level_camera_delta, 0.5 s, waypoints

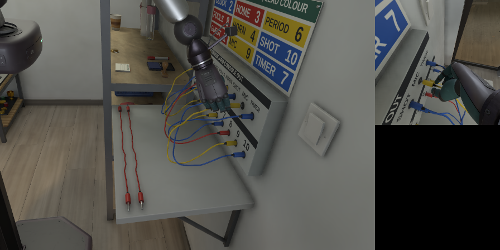R 160 332 706, 48 76 43, 23 36 -90, 4, tips 15 33 124, 15 61 125, 6 44 74, -10 40 66, -21 39 60. Base. Camera 607, 7 51 86, 99 -13 0

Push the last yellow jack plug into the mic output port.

R500500500500500500496t500507500i501493500m500500500r500500500l500500500 B500500500
